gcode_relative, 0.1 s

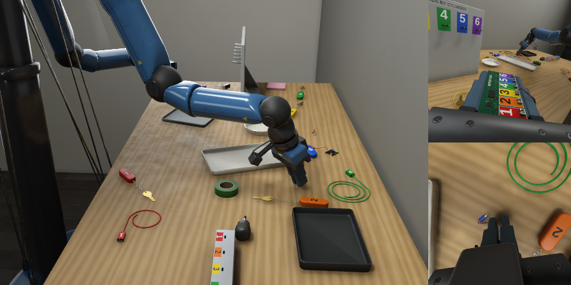R 291 -714 25, 39 -10 -91, -25 -97 0, 8. L 479 40 142, 0 -100 0, -100 0 0, 37. Base. Camera -595 -1314 617, 63 65 -42, 72 -70 -1

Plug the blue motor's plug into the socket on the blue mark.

T1 G91 G1 X0.7 Y-0.8 Z-1.9 A0.3 B0.2 C0.0 S9.0
T2 G91 G1 X0.0 Y0.0 Z0.0 A0.0 B0.0 C0.0 S25.8
